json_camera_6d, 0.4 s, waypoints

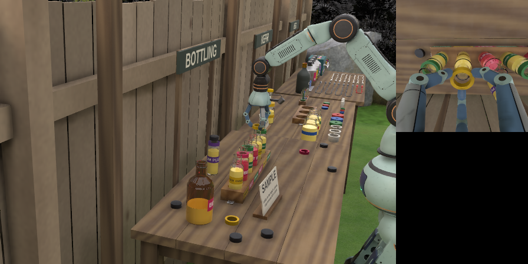R 255 -31 1997, -2 95 32, -76 19 -62, 42, tips 0 -29 146, 25 14 146, -25 14 146. Base. Camera 743, 4 -95 -30
{"arm": {"position": [0.255, -0.031, 1.997], "rotation": [0.645, 0.258, -0.719, -0.764, 0.190, -0.617], "gripper": 0.042, "thumb": [0.000, -0.029, 0.146], "index": [0.025, 0.014, 0.146], "middle": [-0.025, 0.014, 0.146]}, "base": [0.000, 0.000, 0.000]}

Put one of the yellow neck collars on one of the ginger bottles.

{"arm": {"position": [0.254, -0.021, 1.999], "rotation": [0.645, 0.264, -0.717, -0.764, 0.220, -0.606], "gripper": 0.027, "thumb": [0.000, -0.019, 0.143], "index": [0.013, 0.008, 0.141], "middle": [-0.013, 0.007, 0.141]}, "base": [0.000, 0.000, 0.000]}
